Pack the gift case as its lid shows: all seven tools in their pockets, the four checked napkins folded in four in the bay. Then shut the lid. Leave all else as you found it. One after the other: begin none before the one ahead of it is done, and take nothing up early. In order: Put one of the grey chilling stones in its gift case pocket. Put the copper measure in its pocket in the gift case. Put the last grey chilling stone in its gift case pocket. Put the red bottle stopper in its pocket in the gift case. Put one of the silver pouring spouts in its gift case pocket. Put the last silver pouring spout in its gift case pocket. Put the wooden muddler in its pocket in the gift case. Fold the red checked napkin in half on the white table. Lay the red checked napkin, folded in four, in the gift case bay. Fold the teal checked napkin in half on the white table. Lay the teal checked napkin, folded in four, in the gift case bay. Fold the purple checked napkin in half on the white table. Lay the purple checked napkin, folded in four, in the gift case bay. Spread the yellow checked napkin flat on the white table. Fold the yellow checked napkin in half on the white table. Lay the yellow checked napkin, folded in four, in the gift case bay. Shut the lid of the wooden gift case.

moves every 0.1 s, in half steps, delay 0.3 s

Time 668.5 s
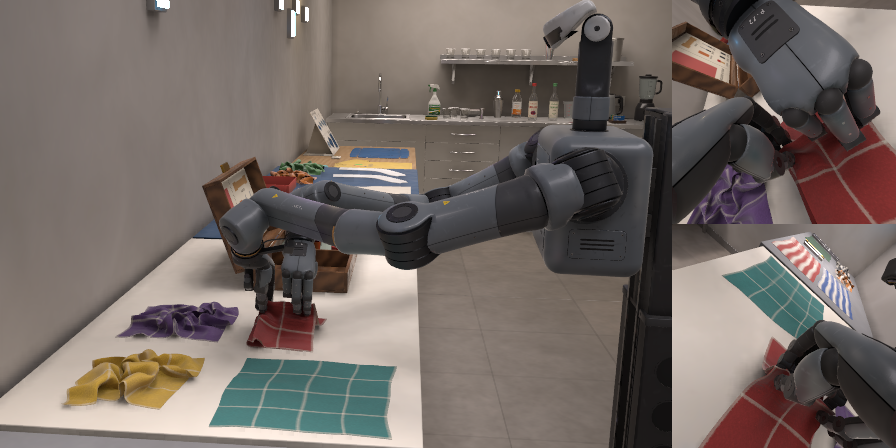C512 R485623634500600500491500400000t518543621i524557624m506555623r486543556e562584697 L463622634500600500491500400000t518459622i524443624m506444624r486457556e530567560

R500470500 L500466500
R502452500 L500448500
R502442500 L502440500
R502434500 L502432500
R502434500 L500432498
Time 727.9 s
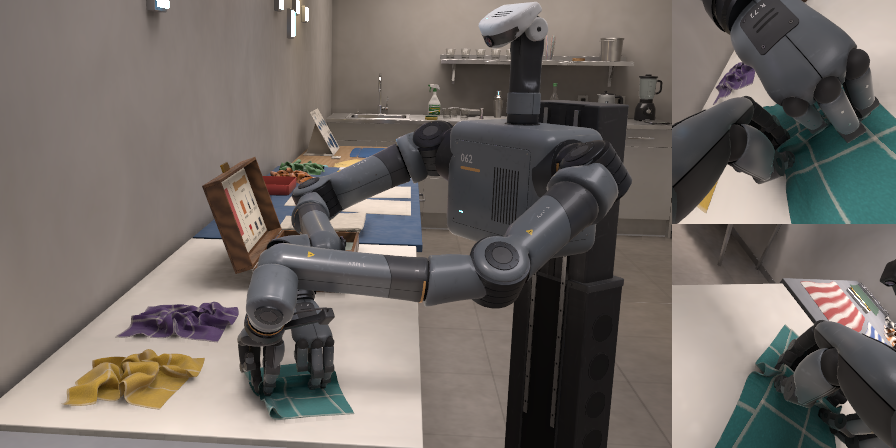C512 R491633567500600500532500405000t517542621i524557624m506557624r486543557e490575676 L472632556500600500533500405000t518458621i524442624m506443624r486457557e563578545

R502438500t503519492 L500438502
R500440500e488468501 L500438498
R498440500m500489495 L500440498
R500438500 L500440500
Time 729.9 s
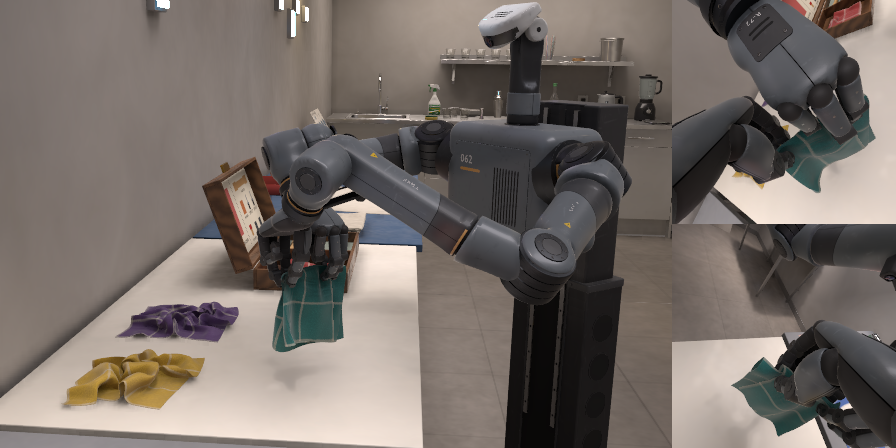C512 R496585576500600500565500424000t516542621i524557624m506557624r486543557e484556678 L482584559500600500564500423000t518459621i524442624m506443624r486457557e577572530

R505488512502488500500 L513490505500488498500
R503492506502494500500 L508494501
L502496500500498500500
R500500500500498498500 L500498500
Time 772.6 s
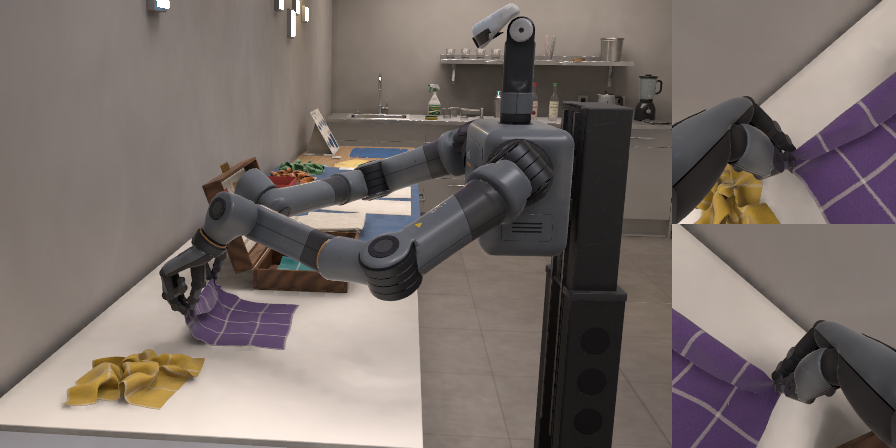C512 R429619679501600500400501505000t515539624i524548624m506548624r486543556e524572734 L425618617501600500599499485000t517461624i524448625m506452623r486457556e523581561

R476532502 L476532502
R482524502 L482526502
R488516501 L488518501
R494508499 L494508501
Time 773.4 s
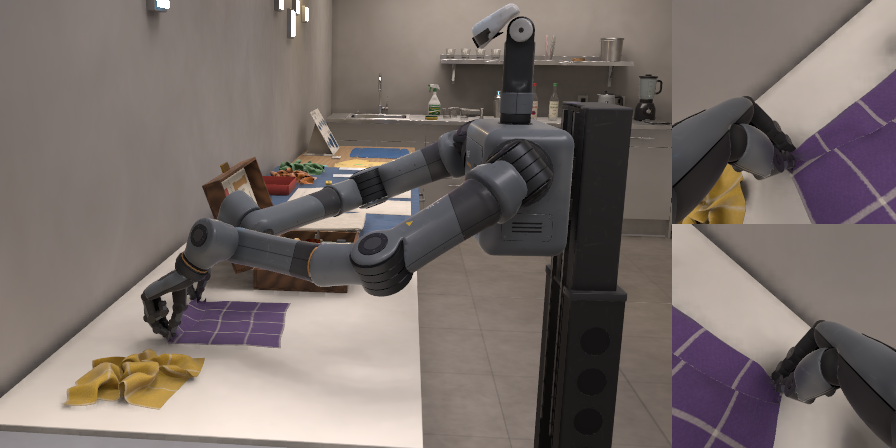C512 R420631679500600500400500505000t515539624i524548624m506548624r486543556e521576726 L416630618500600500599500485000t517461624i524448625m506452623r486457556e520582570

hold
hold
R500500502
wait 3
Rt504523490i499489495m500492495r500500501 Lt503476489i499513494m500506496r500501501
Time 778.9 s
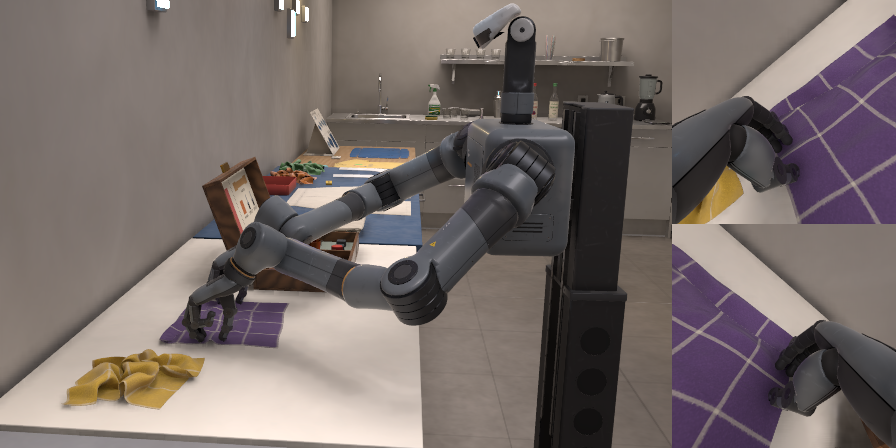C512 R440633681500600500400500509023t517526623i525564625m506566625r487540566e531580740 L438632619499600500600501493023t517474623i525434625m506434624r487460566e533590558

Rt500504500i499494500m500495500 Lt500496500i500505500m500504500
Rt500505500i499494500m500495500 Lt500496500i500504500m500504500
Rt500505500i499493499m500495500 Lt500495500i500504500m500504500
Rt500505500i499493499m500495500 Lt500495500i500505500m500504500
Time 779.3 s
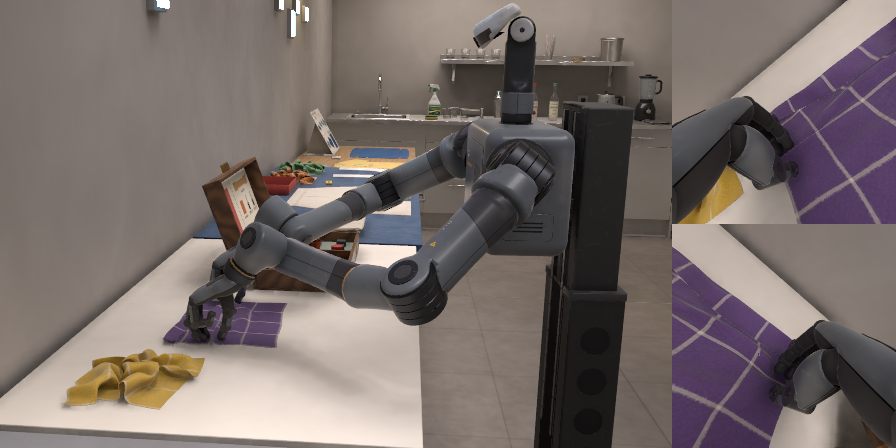C512 R440633681500600500400500509013t517529624i524558625m506559625r487540566e531580740 L438632619500600500600500493014t517471623i525442624m506439624r487460566e533590558

Rt500505500i499494499m500495500 Lt500495500m500504500
Rt500505500m500495500 Lt500494500i500505500m500504500
Rt500506500m500495500 Lt500494499i500505499m500504500
Rt500506500 Lt500494499m500505500
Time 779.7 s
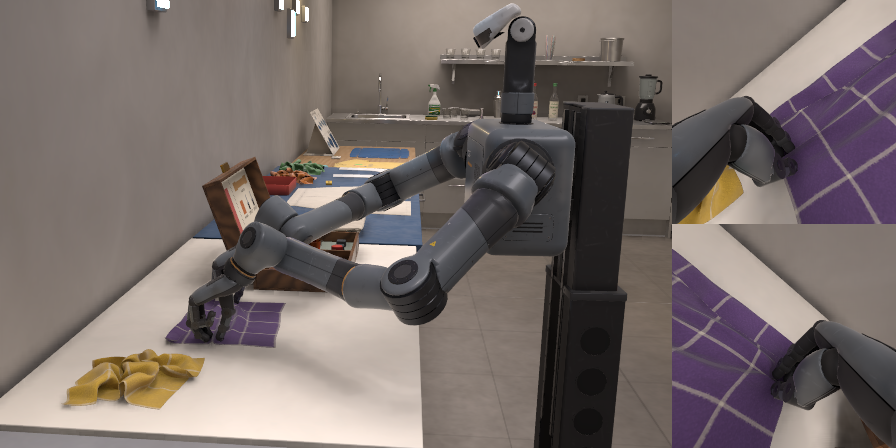C512 R440633681500600500400500509002t517534624i524551625m506554625r487540566e531580740 L439632619500600500600500493006t517467624i524446625m506443624r487460566e533590558

Rt500507500 Lt500493499m500505500
Rt500508499 Lt500498499m500505500
Rt501510498i500497499m500497498 Lt501488496i500506498m500504497r500500499
Rt502518494i499491497m500492496r500500498 Lt503478492i499511496m500508495r500500497
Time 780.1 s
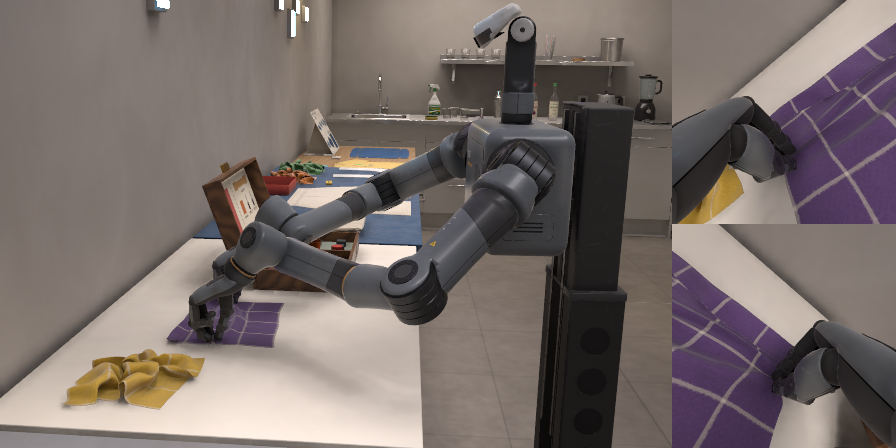C512 R440633681500600500400500509000t516537625i524549624m506549625r487540566e531580740 L439632619500600500600500493000t516464624i524449625m506448625r487460566e533590558

Rt504527488i499486494m500488493r500500497 Lt504470488i499515494m500511493
R498506502t505529486i499484493m500488493 Lr500500497
Rr500500497 Lr500500497
Rr500500497
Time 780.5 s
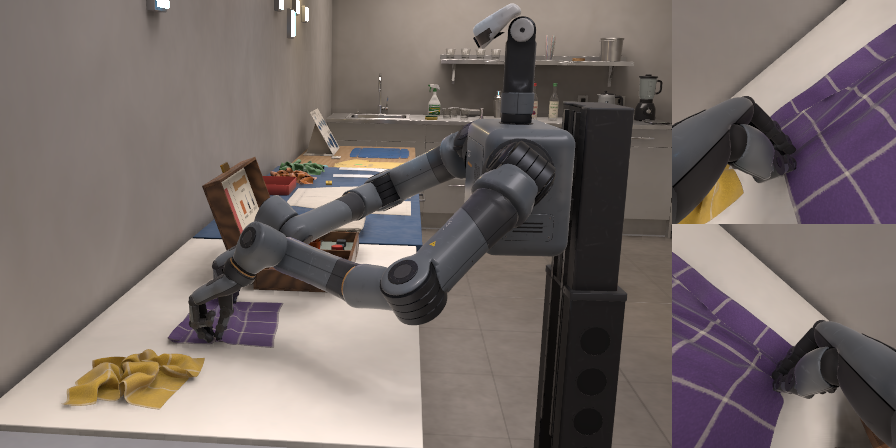C512 R440633681500600500400500509000t516541624i524549625m506546624r487540565e531580740 L438632619500600500600500493000t517463624i524449625m506450624r487460564e533590558

Lr500500497
Rt504527488r500500497
Lr500499497
R498502500r500501497 L498504500
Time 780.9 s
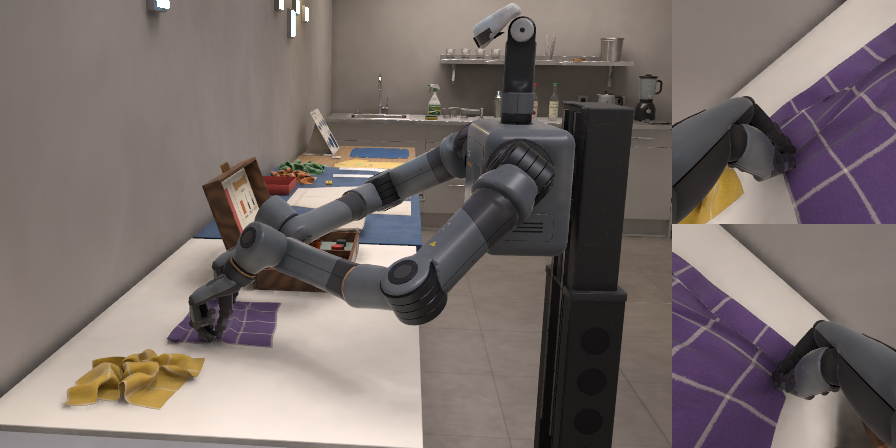C512 R440633681500600500400500509000t516542624i524549625m506545623r487540562e531580740 L438632619500600500600500493000t517462624i524449625m506451624r487460561e533590558

R498492500 L498494500r500499498
R500478502r500501498 L500480500r500499498
R502460500r500501499 L502462498r500499499e493482491
R504448500r500501499 L504450498r500499499
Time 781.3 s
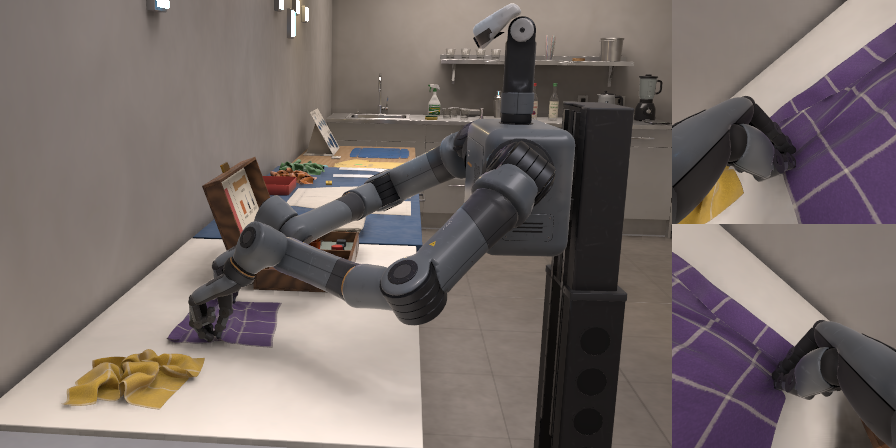C512 R440633681500600500400500509000t516542624i524549624m506545623r487541558e531580740 L438632619500600500600500493000t517462624i524449625m506451624r487459558e533590558

R506442499r500501499 L506446497
R506444499 L506448497
R506446497 L504446498
R506446497t501500500i500502500m500506501r500499503 L506448497
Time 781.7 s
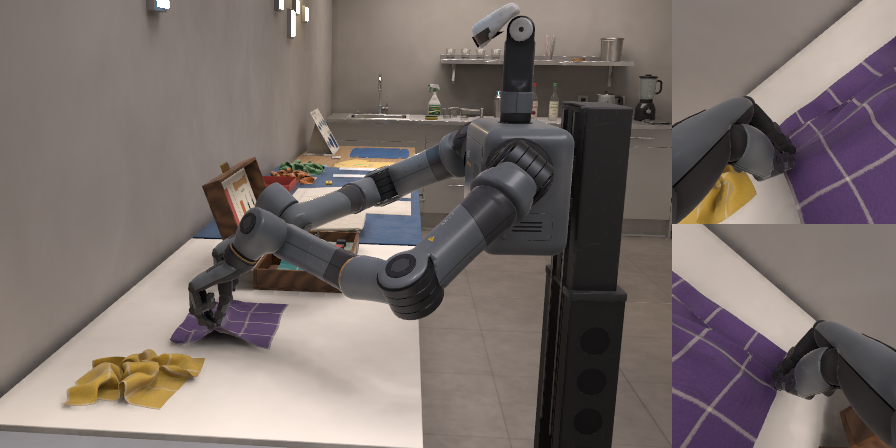C512 R440624681500600500400500509000t516542624i524549624m506545623r487542557e531577741 L439624619500600500600500493000t517462624i524449625m506451624r486458556e531587556

R512448497r500498506e495476511 L508448497
R518448496500502500500r500498507 L514450497
R529456493t500503498i500498499m500501500r500499506 L522454494498502500500
R539466490i500498499r500500502 L531460491
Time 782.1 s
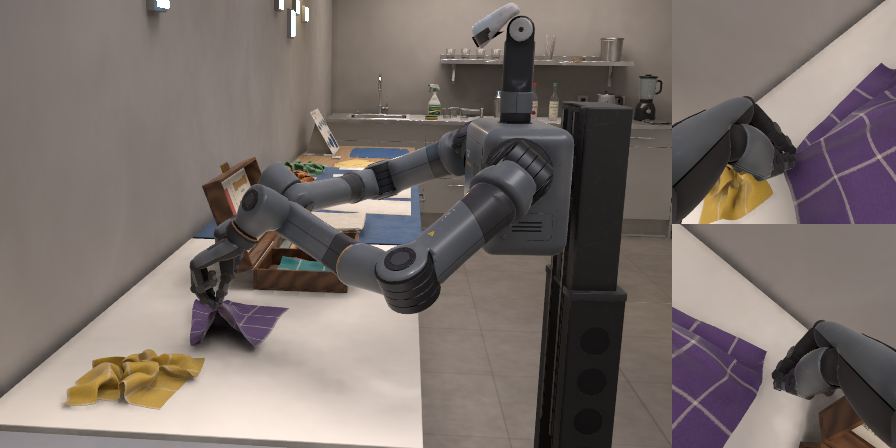C512 R442611681500600500400500509000t517542624i524552625m506549624r487541559e530572743 L440612618500600500600500493000t517462624i524449625m506451624r486457556e530583554

R545472490500502500500t500503499r500500501 L539468488500504500500
R547476489t501504499i500498499r500500499 L545472488e519490470
R549478489500502498500r500500498 L547474485500504498500
R549476489500502498500 L545474488500504498500
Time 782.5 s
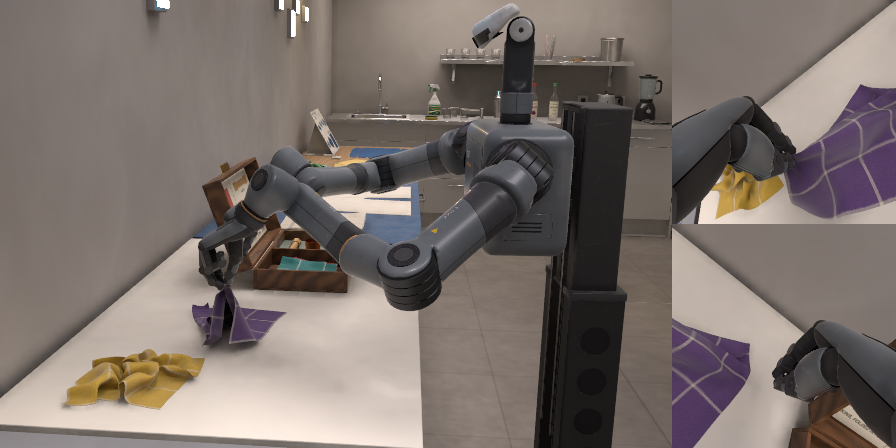C512 R450603679499600500401499510000t516542623i524552625m506550624r487541564e531570746 L446603616499600500600501491000t517462624i524449625m506451624r486457556e531582550

R549478489500502500500 L545478490500504498500
R549482489500502500500r500501499 L547480489
R551486491500502498500e509496513 L549486489
R554490493e509496511 L552494493
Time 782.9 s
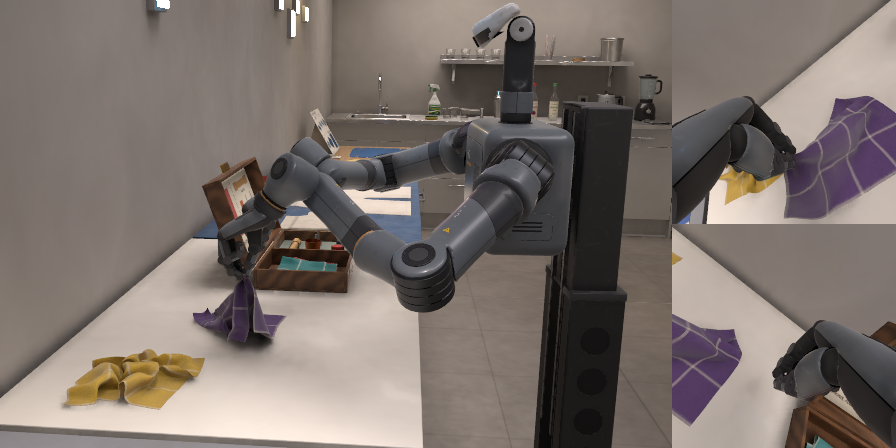C512 R459599677500600500401500511000t517542623i524552625m506550624r487541562e533570748 L455598614500600500599500489000t517462624i524449625m506451624r486457556e535580545

R556496495t500503498e513500513 L552498495
R554500495 L552498495
R550500497 L548500495
R546500496t500503499i500499500 L544500496
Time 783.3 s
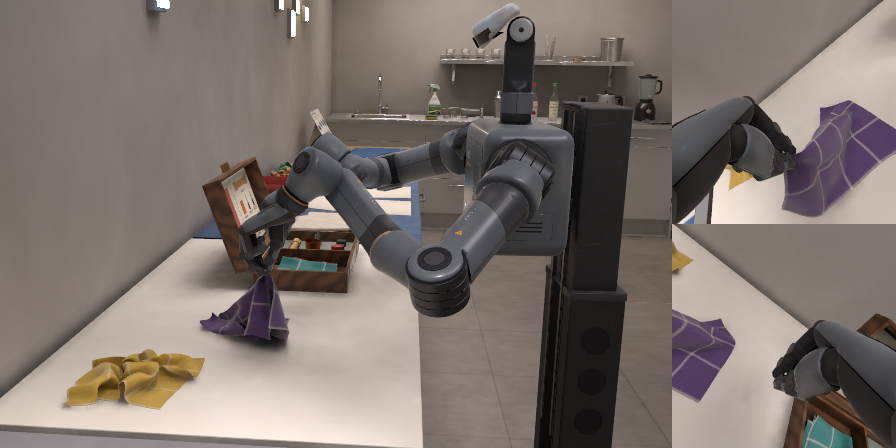C512 R472596675500600500401500512000t516542623i524552625m506550624r487541562e536569751 L467596612500600500599500488000t517462624i524449625m506451624r486457556e542581539

R536500497 L534500497
R524500498 L524500498500502500500
R512500499
L502500500
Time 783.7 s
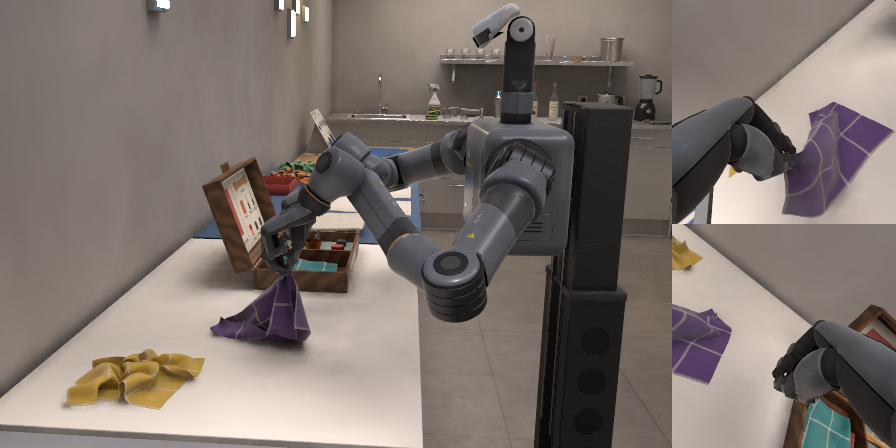C512 R481596674500600500401500512000t516542623i524553625m506550624r487541562e538571753 L476595611500600500599500488000t517462624i524449625m506451624r486457556e547581536

L500500500500500498500
Ri500498499
hold
hold
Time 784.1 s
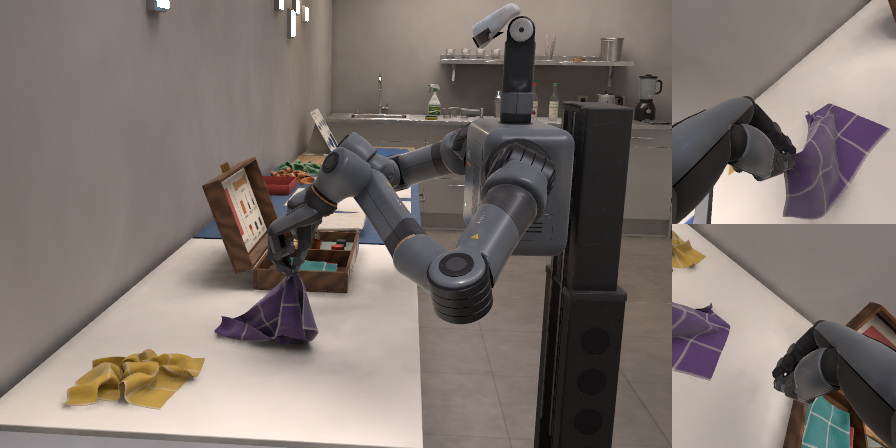C512 R483596674500600500401500512000t516542623i524553625m506550624r487541562e539571753 L478596611500600500599500487000t517462624i524449625m506451624r486457556e548581536

hold
hold
hold
Ri500499500
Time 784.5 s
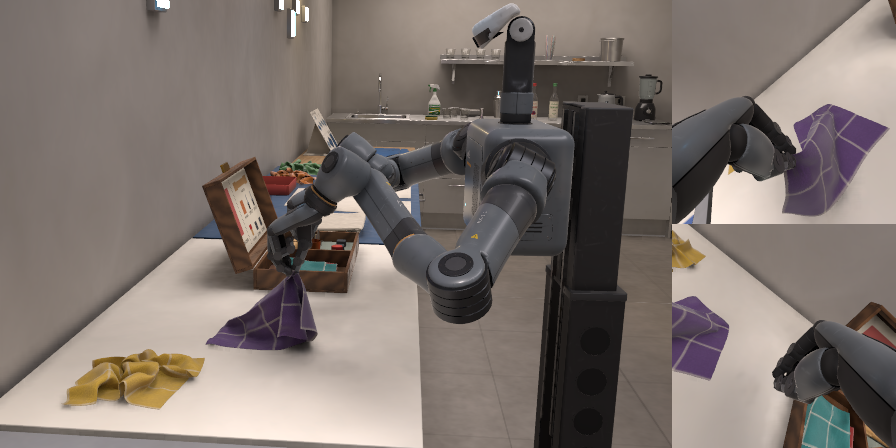C512 R483596674500600500401500512000t516542623i524552625m506550624r487541562e539571753 L478595611500600500599500487000t517462624i524449625m506451624r486457556e548581536

hold
hold
Rm500501500
hold
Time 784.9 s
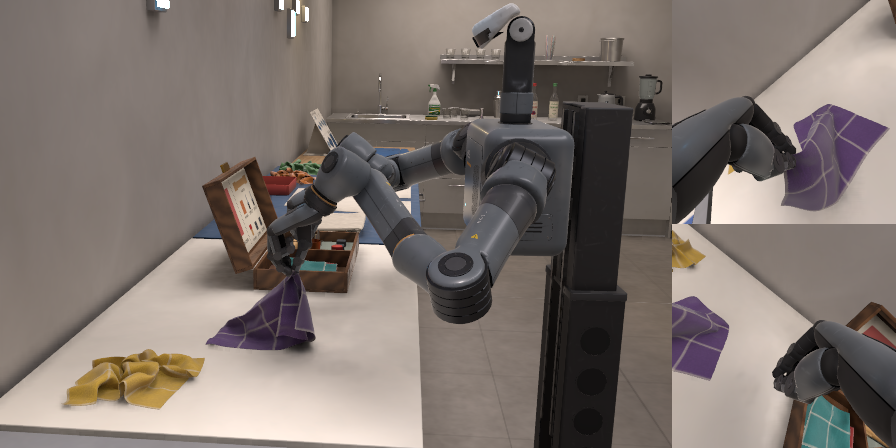C512 R483596674500600500401500512000t516542623i524553625m506550624r487541562e539571753 L478595611500600500599500487000t517462624i524449625m506451624r486457556e548581536

hold
hold
hold
hold
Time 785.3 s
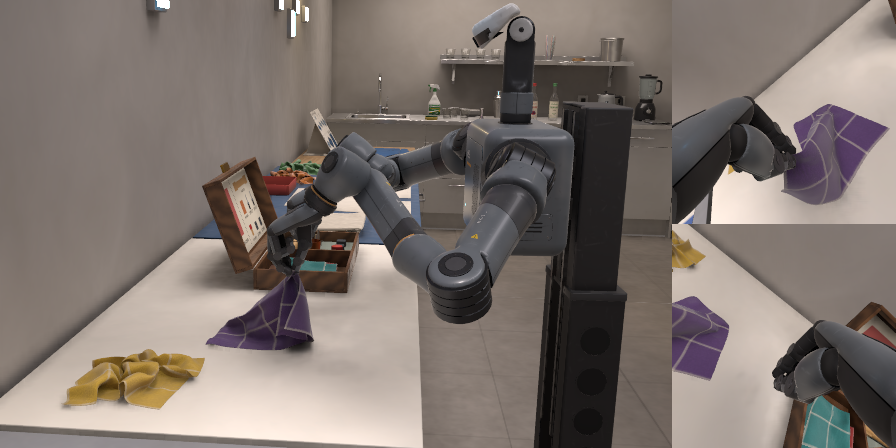C512 R483596674500600500401500512000t516542623i524553625m506550623r487541562e539571753 L478596611500600500599500487000t517462624i524449625m506451624r486457556e548581536

hold
hold
hold
hold
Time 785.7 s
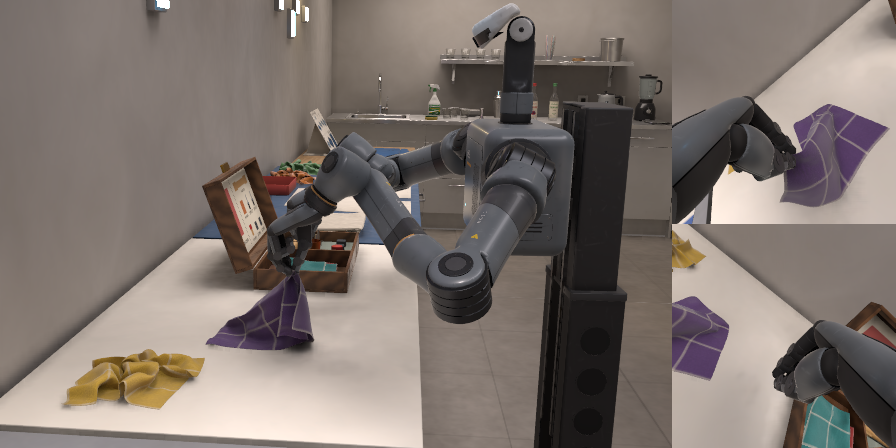C512 R483596674500600500401500512000t516542623i524553625m506550623r487541562e539571753 L478596611500600500599500487000t517462624i524449625m506451624r486457556e548581536

hold
hold
hold
hold
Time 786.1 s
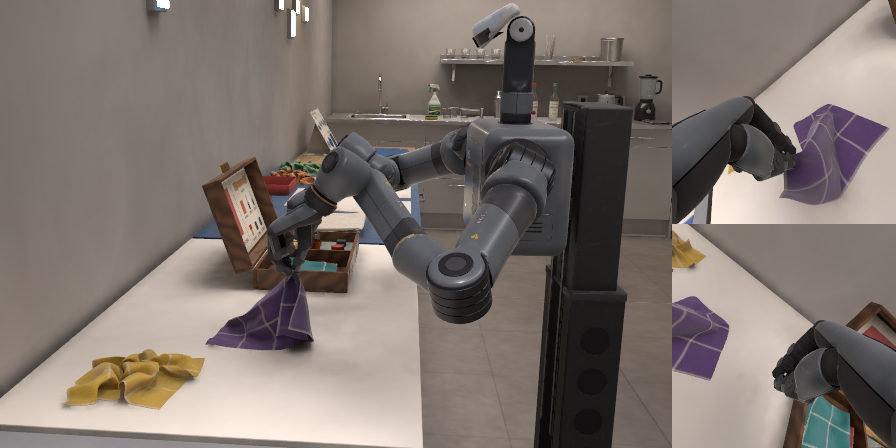C512 R483596674500600500401500512000t516542623i524553625m506550623r487541562e539571753 L478596611500600500599500487000t517462624i524449625m506451624r486457556e548581536

hold
R489504493500494500500t500502499m500501501
R477510486500488500500t500499500i500501500m500503501r500499502
R464514477500480500500t500491500i501509500m500510501r500499504
R455516472500474500500t500494500i500505500m500506501r500499505
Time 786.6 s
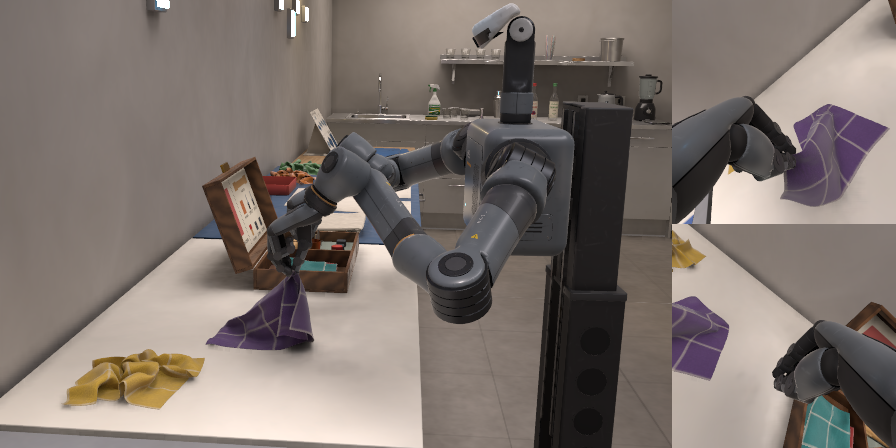C512 R483596674500600500401500512000t516542623i524553625m506550623r487541562e539571753 L478595611500600500599500487000t517462624i524449625m506451624r486457556e548581536

R451518471500472502500t500491500i501508500m500509500
R451518471500472502500t500496500i500503500m500504500
R453518468500474502500t500492501i501508500m500508500
R453520468498474500500t500497501i500503500m500503501
